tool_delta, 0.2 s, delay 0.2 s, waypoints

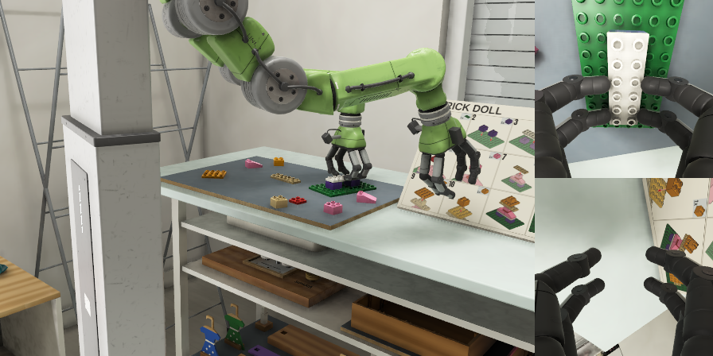R 395 293 1115, 38 92 14, 81 -40 43, 44, tips 18 -30 147, 18 30 146, -18 30 146, -18 -30 146. L 223 378 1466, 0 100 2, -55 -1 84, 26, tips 18 22 129, 18 -20 129, -18 -20 129, -18 22 130. Base. Camera 416, 0 25 97, 100 -2 0

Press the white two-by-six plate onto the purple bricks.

R500501501500500500499t500499500i500500500m500500500r500500500 L502500515501500501485t500494497i500510497m500510496r500489495 B500500500
